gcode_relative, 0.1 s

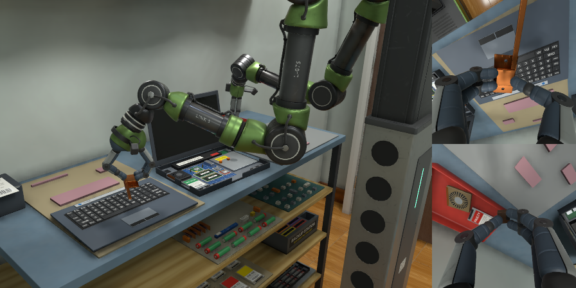R 622 -213 946, 11 4 -99, -72 69 -5, 6, tips 0 -11 144, 12 12 146, -12 12 146. L 403 472 963, 0 0 -100, 50 86 0, 19, tips 0 18 129, 12 -17 131, -12 -17 131. Base. Camera -411 1048 1441, 62 -70 -36, -74 -67 2

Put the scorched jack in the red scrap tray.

T1 G91 G1 X23.5 Y-14.2 Z-6.0 A-0.9 B0.2 C4.4 S0.0
T2 G91 G1 X0.0 Y0.0 Z0.0 A0.0 B0.0 C0.0 S3.8
